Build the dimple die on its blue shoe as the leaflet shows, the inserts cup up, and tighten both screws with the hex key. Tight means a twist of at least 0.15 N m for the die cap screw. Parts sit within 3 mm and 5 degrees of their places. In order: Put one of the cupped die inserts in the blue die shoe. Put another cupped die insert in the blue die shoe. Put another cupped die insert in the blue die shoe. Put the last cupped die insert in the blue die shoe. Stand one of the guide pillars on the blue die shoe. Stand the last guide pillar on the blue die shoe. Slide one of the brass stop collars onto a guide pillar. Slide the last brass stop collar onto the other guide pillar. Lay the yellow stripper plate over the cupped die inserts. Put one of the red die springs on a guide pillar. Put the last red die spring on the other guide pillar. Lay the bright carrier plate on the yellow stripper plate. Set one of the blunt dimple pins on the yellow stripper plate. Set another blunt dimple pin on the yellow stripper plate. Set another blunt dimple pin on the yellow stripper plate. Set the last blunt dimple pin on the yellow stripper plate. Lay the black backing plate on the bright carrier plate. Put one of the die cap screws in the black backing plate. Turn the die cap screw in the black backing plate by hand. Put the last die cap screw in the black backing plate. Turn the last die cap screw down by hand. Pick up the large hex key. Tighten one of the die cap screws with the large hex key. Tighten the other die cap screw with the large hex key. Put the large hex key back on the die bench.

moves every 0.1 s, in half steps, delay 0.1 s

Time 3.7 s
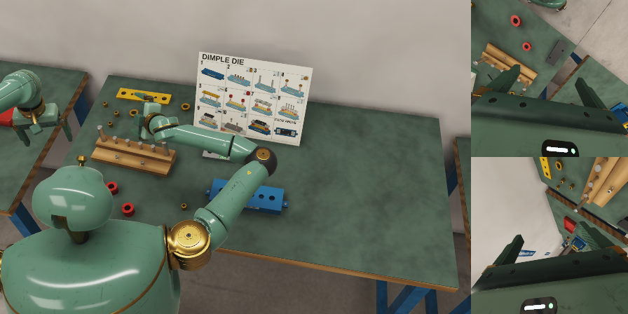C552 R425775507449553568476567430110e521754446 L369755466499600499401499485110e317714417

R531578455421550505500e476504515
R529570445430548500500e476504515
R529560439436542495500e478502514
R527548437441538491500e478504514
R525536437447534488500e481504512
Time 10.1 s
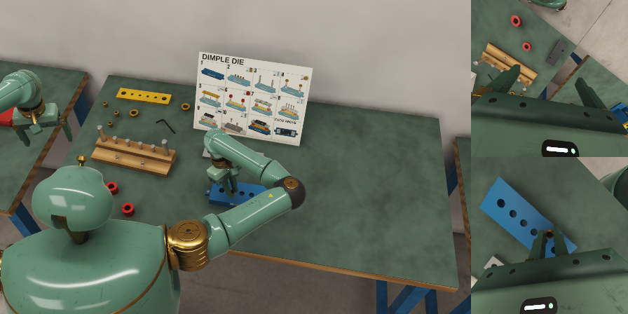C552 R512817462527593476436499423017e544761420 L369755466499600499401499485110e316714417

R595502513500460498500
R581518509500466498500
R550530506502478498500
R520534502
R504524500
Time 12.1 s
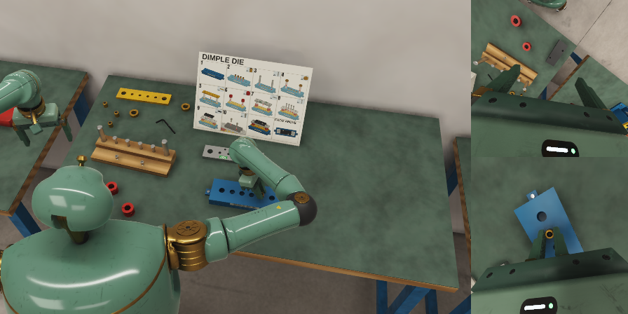C552 R528827464532593483457499410017e548762412 L369755466499600499401499485110e316714417

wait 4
R500502500
R500508500
hold
hold
R500500498
hold
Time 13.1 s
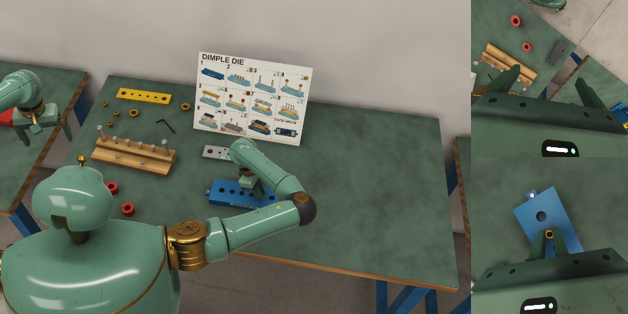C552 R528828464532593483457499410017e548762412 L369755466499600499401499485110e316714417

R500500500500500500510
R500498500
hold
R500498498
hold
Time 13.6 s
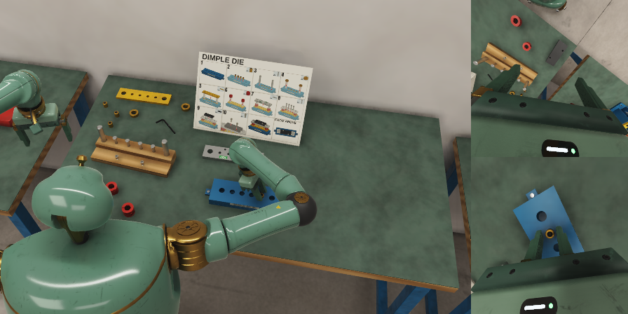C552 R528828464532593483457499410027e548762412 L369755466499600499401499485110e316714417

hold
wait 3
R500480498 L479514492500500500460
R500462498 L455530487500500500460
R498450500 L434542480500500500460
R498450500 L424548477500500500464
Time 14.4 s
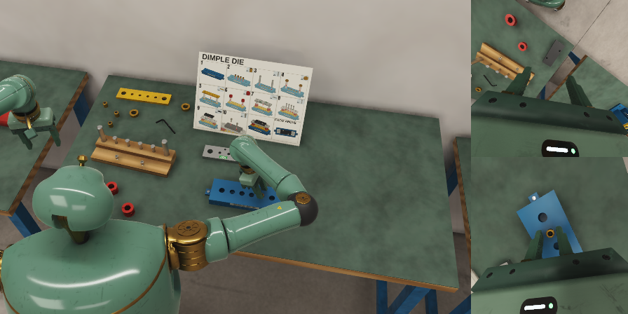C552 R528821464532593483457499410027e548761411 L361761463499600500401499485058e309718414

R500458500 L420552477
R500470500 L420550477
R500484500 L426548477
L434544480
L449534486
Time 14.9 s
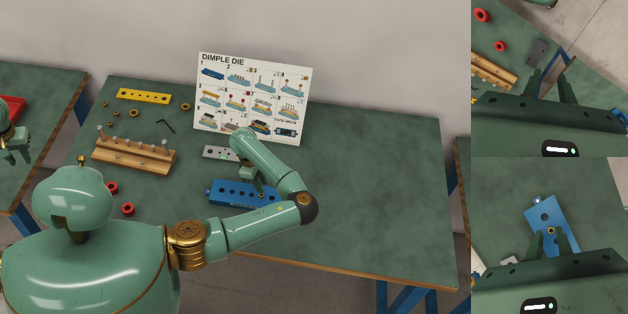C552 R528815464532593484457499410027e549759411 L341774458500600500401499485034e294729403

L463522490
L481510494
R500498498
hold
hold
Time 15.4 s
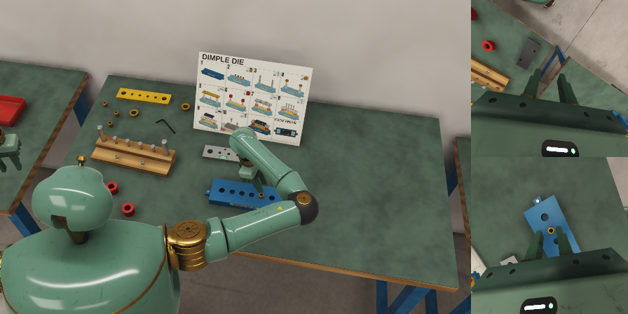C552 R528815464532593483457499410027e549759411 L336777457499600499401499485034e291732400

hold
L500500498
R500494500 L500494498
R500482498e498492500 L500482498e502484496
R500466498e498478498 L500464498e505462493
R500452498e498466498 L500450496502500500500e507448489
R500450498e498466498 L500450496e507450491
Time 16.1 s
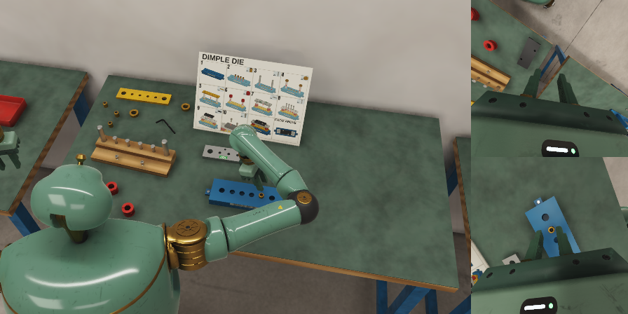C552 R528809464532593483457499410027e548755411 L336772457499600499401499485034e292725399

R500458498e498466498 L500458498e507456493
R500466500e498468498 L500464500e507460495
R500468500e498470500 L500468500e504464496
R500466498e496468498 L500466500e504462496
R500458500e496460498 L500460500e507454495
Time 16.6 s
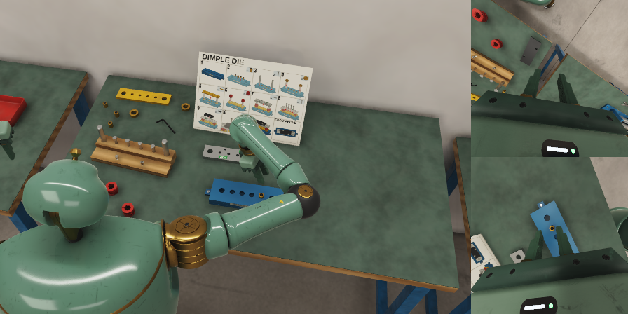C552 R528799464532593483457499410027e548746410 L336761456499600500401499485034e294714397

R500456500e496458500 L500458500e507450495
R500464500e496458500 L500464500e506454497
R498478500e496468500 L500480500e504468498
L500494502498500500500
R500500500
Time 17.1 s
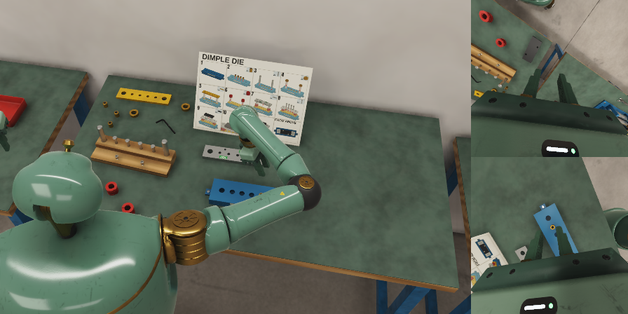C552 R528791464532593483457499410027e547738410 L336753456499600500401499485034e295704397

hold
hold
hold
B501500499
B503498496
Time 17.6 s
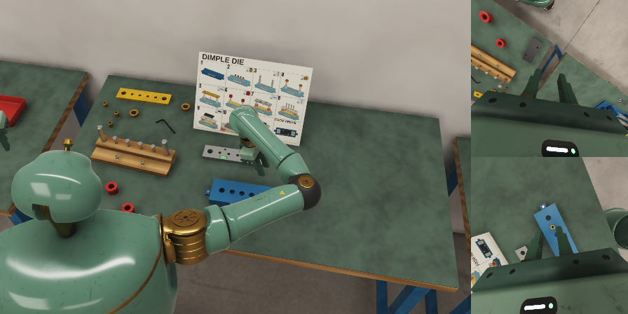C552 R528791464532593483457499410027e547738410 L336753457499600499401499485034e295705397

B505496490
B509494484
L502498498 B512491479
R500500500 B515489475
B518487470
